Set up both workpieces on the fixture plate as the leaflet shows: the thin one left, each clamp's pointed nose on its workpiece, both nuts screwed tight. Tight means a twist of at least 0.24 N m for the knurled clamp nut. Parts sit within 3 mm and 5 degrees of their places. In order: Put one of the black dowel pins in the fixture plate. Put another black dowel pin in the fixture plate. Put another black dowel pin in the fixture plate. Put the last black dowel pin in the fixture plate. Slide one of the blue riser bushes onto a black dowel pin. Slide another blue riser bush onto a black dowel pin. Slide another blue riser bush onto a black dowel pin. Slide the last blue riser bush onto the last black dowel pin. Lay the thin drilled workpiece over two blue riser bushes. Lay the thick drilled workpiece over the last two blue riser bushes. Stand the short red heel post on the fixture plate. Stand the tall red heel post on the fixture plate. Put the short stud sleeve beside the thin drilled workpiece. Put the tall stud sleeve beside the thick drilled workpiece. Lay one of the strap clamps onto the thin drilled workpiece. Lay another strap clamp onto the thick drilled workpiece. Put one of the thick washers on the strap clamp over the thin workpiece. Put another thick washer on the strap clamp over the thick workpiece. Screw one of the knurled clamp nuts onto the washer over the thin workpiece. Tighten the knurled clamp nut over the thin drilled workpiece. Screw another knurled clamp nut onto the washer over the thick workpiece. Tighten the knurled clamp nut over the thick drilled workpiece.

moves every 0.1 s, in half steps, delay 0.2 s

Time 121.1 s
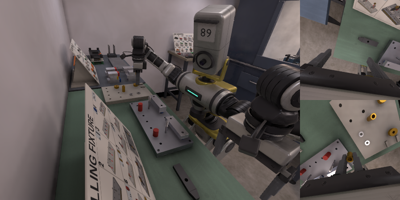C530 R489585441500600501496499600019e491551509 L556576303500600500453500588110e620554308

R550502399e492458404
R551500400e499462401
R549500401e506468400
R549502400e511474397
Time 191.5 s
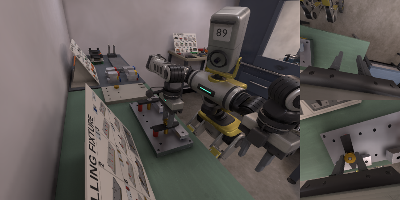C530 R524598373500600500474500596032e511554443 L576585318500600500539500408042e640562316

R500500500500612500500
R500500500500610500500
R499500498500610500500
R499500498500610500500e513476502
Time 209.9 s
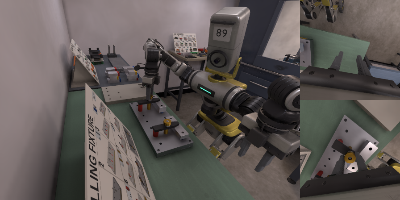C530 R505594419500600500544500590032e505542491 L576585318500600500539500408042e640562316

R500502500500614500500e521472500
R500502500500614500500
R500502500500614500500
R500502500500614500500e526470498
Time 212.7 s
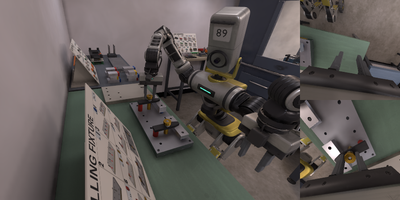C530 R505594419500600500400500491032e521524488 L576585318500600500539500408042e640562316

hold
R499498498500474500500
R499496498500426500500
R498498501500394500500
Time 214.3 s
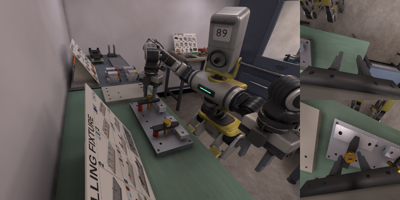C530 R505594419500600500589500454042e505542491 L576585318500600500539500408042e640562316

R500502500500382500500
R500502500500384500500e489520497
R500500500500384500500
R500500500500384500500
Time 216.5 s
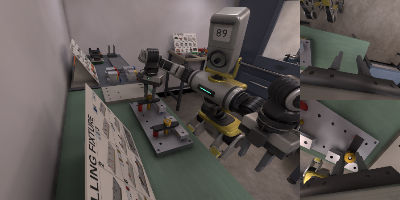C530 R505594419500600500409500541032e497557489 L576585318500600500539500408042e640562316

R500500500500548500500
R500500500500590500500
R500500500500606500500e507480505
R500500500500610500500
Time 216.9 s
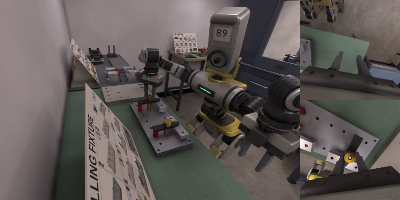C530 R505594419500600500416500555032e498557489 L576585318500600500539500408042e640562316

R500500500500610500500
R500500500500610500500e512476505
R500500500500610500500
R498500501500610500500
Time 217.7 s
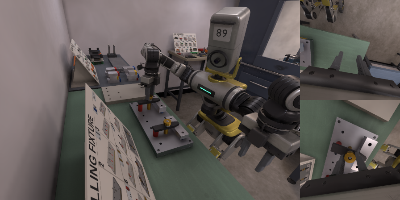C530 R505594419500600500562500578032e501548491 L576585318500600500539500408042e640562316

R500500500500610500500
R500500500500610500500e517474502
R500500500500610500500
R500500500500610500500
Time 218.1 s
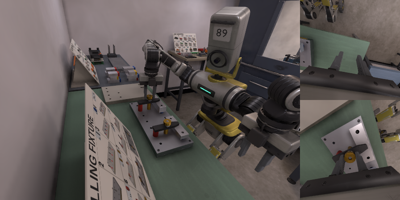C530 R505594419500600500600500506032e504543491 L576585318500600500539500408042e640562316

R500500500500610500500e519472501
R500500500500610500500
R500500500500610500500
R500500500500610500500e524472499
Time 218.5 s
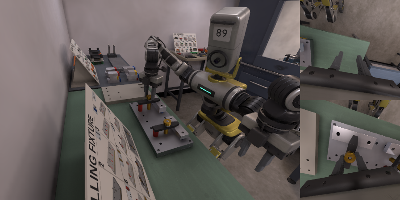C530 R505594419500600500571500430032e508537491 L576585318500600500539500408042e640562316

R500500500500612500500
R500500500500612500500
R500500500500610500500
R500500500500610500500e516484496
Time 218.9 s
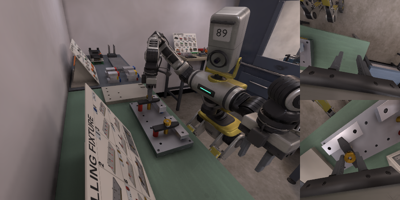C530 R505594419500600500495500400032e513531490 L576585318500600500539500408042e640562316

R500500500500610500500
R500500500500602500500
R500500500500564500500
R500500500500522500500
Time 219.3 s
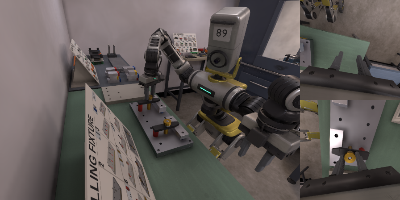C530 R505594419500600500422500437032e518527489 L576585318500600500539500408042e640562316

hold
hold
R500500500500536500500
R500500500500568500500
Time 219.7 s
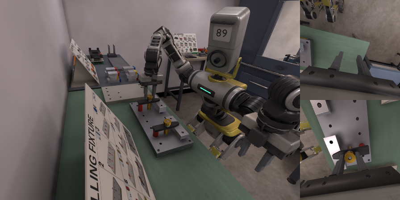C530 R505594419500600500408500462032e520525488 L576585318500600500539500408042e640562316

R500500500500550500500
R500500500500518500500
hold
hold
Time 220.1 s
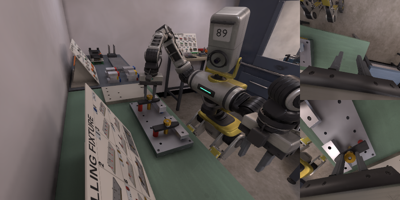C530 R505594419500600500400500493032e523523487 L576585318500600500539500408042e640562316

R500500500500500500515
R500500500500500500510
hold
hold
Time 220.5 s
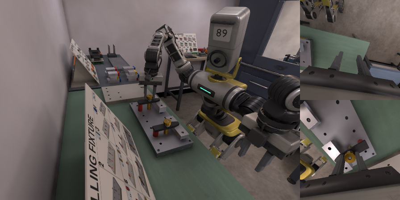C530 R505594419500600500400500494038e523522487 L576585318500600500539500408042e640562316

R500500500500490500500
R500500500500450500500
R500500500500408500500
R500500500500388500500
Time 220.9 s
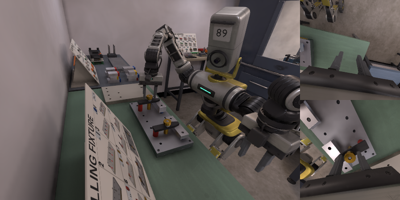C530 R505594419500600500400500491042e522523487 L576585318500600500539500408042e640562316

R500500500500384500500
R500500500500384500500
R500502500500384500500e476526506
R500502500500384500500
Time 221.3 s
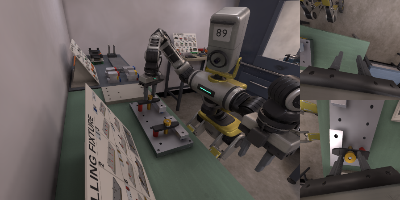C530 R505594419500600500435500424042e515529490 L576585318500600500539500408042e640562316

R500500500500384500500
R498500501500384500500
R500500500500382500500e480526501
R500500500500382500500
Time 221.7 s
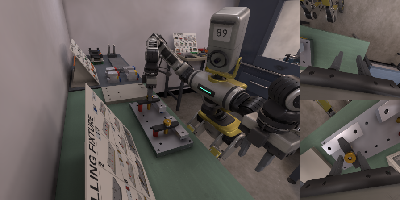C530 R505594419500600500518500402042e510536491 L576585318500600500539500408042e640562316

R500500500500384500500
R500502500500384500500e484524499
R500500500500384500500
R500500500500384500500
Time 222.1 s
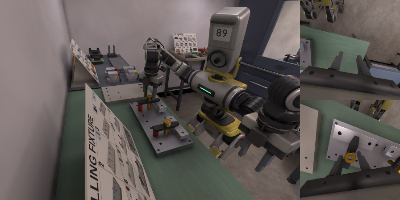C530 R505594419500600500588500452042e505542491 L576585318500600500539500408042e640562316

R500500500500384500500e487522498
R500500500500384500500
R500500500500384500500
R500502500500384500500e489522497
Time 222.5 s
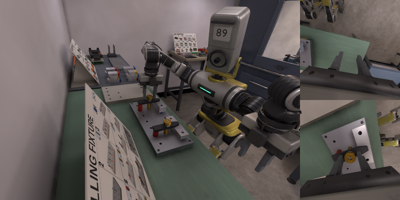C530 R505594419500600500593500537042e502547491 L576585318500600500539500408042e640562316

R500500500500384500500
R500500500500384500500
R500500500502384499500e493518495
R500500500500382500500
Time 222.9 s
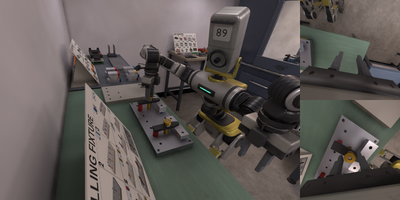C530 R505594419500600500530500595042e499552490 L576585318500600500539500408042e640562316

R500500500500382500500
R500500500500384500500e492518493
R500500500500392500500
R502500499500432500500
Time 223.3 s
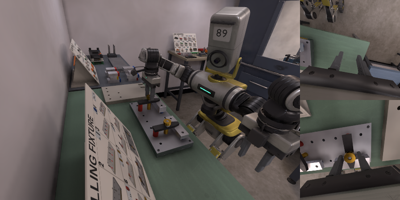C530 R505594419500600500445500583042e498557489 L576585318500600500539500408042e640562316

hold
hold
R500500500501500502500
hold
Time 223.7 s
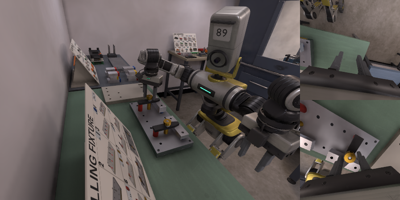C530 R505594419500600500411500545042e497559488 L576585318500600500539500408042e640562316

R500500500500500500475
hold
hold
hold
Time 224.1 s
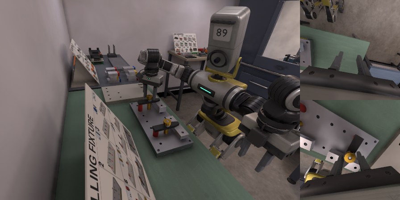C530 R505594419500600500410500544032e497559488 L576585318500600500539500408042e640562316

R500500500500508500500
R500500500500546500500
R500500500500588500500e507482505
R500502500500606500500
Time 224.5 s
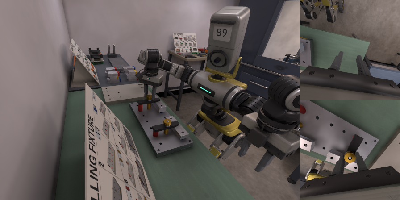C530 R505594419500600500414500551032e497559488 L576585318500600500539500408042e640562316

R500502500500608500500
R500502500500610500500e508480507
R500502500500610500500
R498502501500610500500
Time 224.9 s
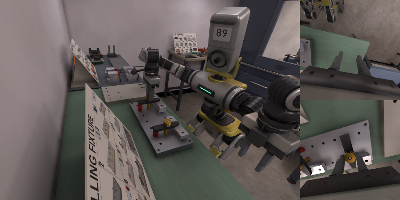C530 R505594419500600500475500597032e498556489 L576585318500600500539500408042e640562316

R498502501500610500500e510480506
R498502501500610500500
R498502501500608500500
R498502501500608500500e512476505
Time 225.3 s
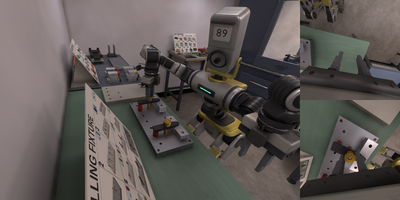C530 R505594419500600500555500583032e500551490 L576585318500600500539500408042e640562316

R498502501500610500500
R498502501500610500500
R500502500501610502500
R500502500501610502500e517474502
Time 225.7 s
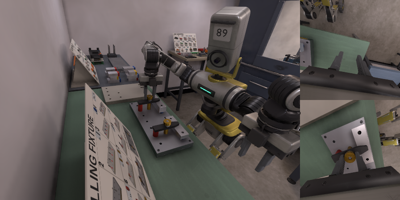C530 R505594419500600500599500515032e502546491 L576585318500600500539500408042e640562316

R500502500500608500500
R501502502500608500500
R501502502500610500500e518472500
R500502500500610500500
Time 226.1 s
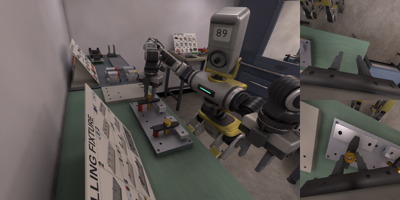C530 R505594419500600500578500438032e506541491 L576585318500600500539500408042e640562316

R500502500500608500500
R500502500500608500500
R500502500500610500500e525470496
R500502500500610500500
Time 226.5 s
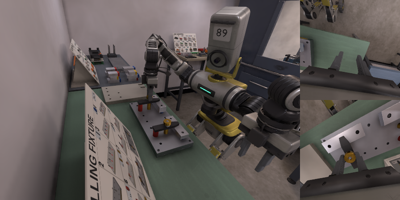C530 R505595419500600500507500400032e509536491 L576585318500600500539500408042e640562316

R500502500500610500500
R500502500500608500500
R500502500500602500500
R500500500500564500500
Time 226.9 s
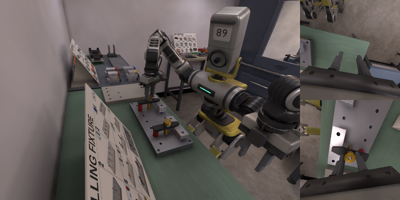C530 R505595419500600500430500428032e515530490 L576585318500600500539500408042e640562316

R500500500500522500500
hold
hold
R500500500500536500500e516486492
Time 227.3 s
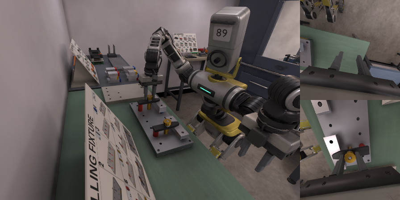C530 R505595419500600500408500460032e518526489 L576585318500600500539500408042e640562316

R500500500500566500500
R500500500500548500500
hold
R500500500500502500500
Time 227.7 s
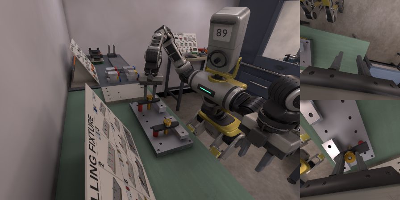C530 R505595419500600500401500488032e521524488 L576585318500600500539500408042e640562316

hold
R500500500500500500514
R500500500500500500510
hold
hold
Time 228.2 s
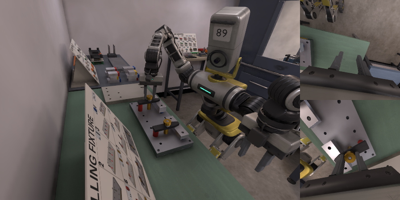C530 R505595419500600500400500491034e522523488 L576585318500600500539500408042e640562316

R500500500500492500500
R500500500500450500500
R500502500500406500500
R500502500500388500500
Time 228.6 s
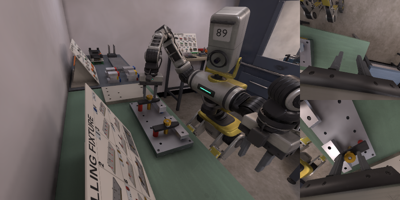C530 R505595419500600500401500489042e522523488 L576585318500600500539500408042e640562316

R500500500500384500500
R500500500500384500500e474528507
R500500500500384500500
R500500500500384500500
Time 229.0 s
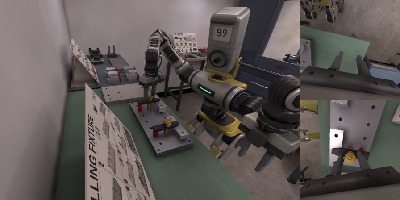C530 R505595419500600500438500422042e514530490 L576585318500600500539500408042e640562316

R498500501500384500500
R500500500500384500500e480526501
R500500500500384500500
R500500500500384500500
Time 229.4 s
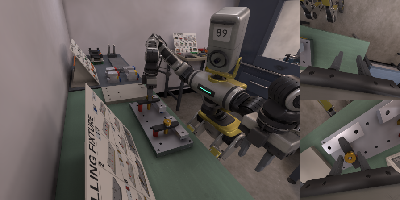C530 R505595419500600500521500402042e509537491 L576585318500600500539500408042e640562316

R499500498500384500500e484524499
R500500500500384500500
R500500500500384500500
R500502500500382500500e486522499
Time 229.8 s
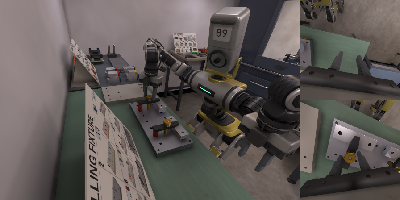C530 R505595419500600500589500454042e505542491 L576585318500600500539500408042e640562316

R500502500500382500500
R500500500500384500500
R500500500500384500500
R500500500500384500500e492518498
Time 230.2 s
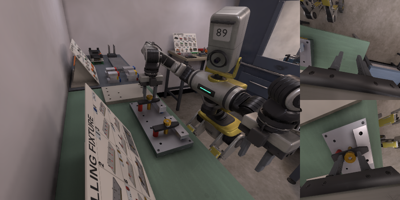C530 R505595419500600500591500540042e502548491 L576585318500600500539500408042e640562316

R500500500500384500500
R500500500500384500500
R500500500502384499500
R500500500500384500500e493518495
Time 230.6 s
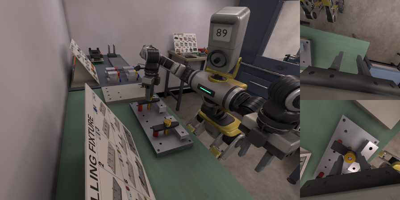C530 R505595419500600500527500596042e499553490 L576585318500600500539500408042e640562316

R502500499500384500500
R500500500500382500500
R500500500500390500500e494514494
R500500500500432500500
